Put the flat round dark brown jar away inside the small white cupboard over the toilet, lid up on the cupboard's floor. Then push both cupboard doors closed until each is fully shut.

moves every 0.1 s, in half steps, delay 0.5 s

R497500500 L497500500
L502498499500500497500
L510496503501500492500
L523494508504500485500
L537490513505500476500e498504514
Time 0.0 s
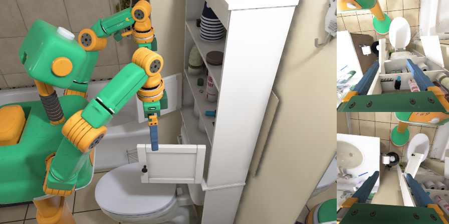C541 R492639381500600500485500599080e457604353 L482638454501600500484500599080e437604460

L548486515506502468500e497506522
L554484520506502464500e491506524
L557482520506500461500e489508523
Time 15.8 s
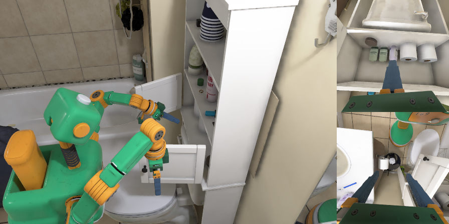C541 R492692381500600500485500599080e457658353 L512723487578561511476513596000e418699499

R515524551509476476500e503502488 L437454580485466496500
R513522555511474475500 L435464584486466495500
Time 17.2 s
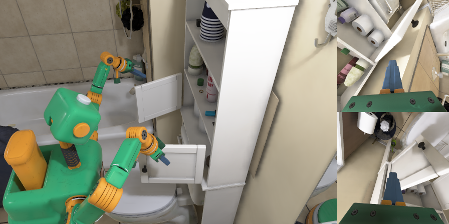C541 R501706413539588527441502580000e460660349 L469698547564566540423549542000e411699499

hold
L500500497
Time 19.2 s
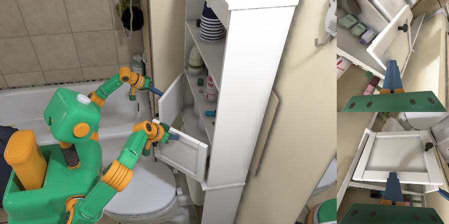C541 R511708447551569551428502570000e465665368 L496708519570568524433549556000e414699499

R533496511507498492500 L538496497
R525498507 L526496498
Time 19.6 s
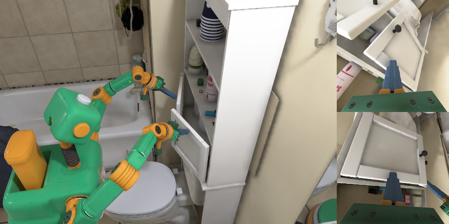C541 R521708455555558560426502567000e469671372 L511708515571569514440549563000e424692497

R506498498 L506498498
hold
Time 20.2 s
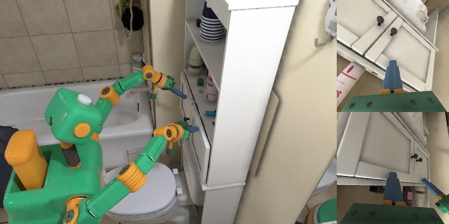C541 R531708459556552564424502565000e472677375 L521708515572569512443549565000e434688494

R485496496 L484496495
R465492493500500500540 L464492492500500500540
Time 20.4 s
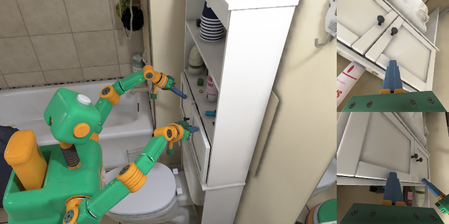C541 R531708459557552564424502565000e472678375 L522708515572568512443549565000e434688493

R441488486500498500540 L441488486500500500540
R424486484500500500540e461444481 L425484485500500500540
R421488483500500500540e452446485 L421486483500500500540
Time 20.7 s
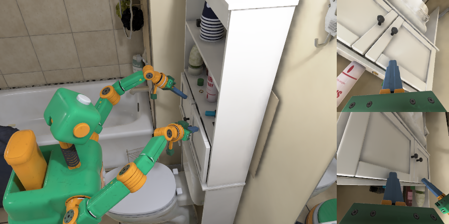C541 R531708459557552564424502565000e472678375 L522708515572568512443549565000e434688493

R432492485500500500534 L435490486498500501530
R453496490 L456494490
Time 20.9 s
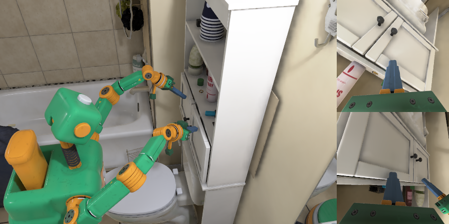C541 R529708459557552564424502565000e472677375 L520708515572568512442549565000e433689494

R475498493 L477496492
R489500495 L489498495
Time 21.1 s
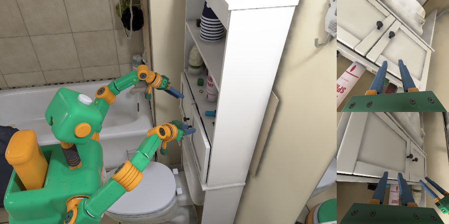C541 R523706458556552564424502565039e469672372 L513706514572568512443549565043e427690496

hold
L498500497
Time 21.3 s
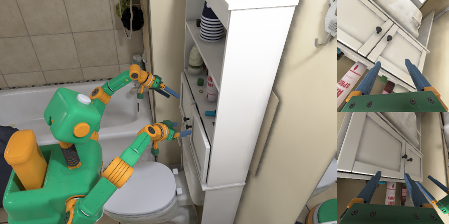C541 R516705457557551564424503565067e464666371 L507705513573568513443549566071e421693498

hold
R498500497
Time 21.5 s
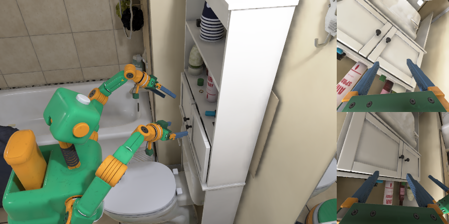C541 R511704456557551564424503565080e460663370 L501704512573568512443550565080e418695498

hold
hold
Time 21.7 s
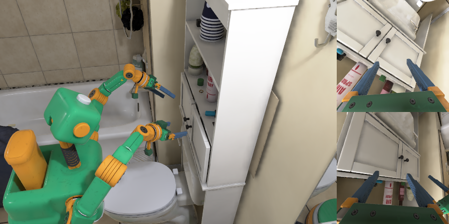C541 R510704456557552564424502565080e460662370 L501704512572568512442549565080e418695498

hold
hold
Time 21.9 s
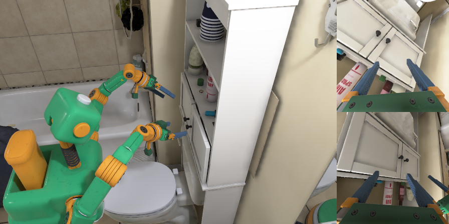C541 R510704456557552564424502565080e460662370 L501704512572568512442549565080e418695498

hold
hold
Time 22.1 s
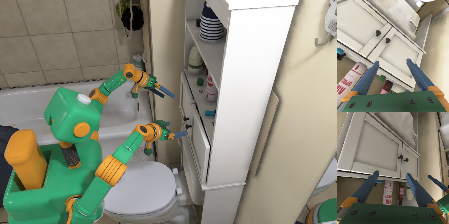C541 R510704456557552564424502565080e460662370 L501704512572568512442549565080e418695498

hold
hold
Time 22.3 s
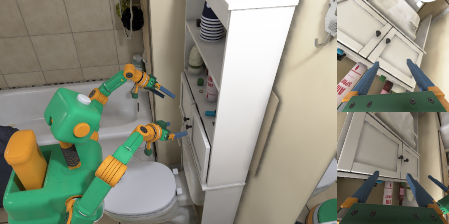C541 R510704456557552564424502565080e460662370 L501704512572568512442549565080e418695498

hold
hold
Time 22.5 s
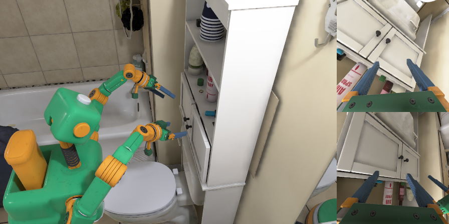C541 R510704456557552564424502565080e460662370 L501704512572568512442549565080e418695498

done
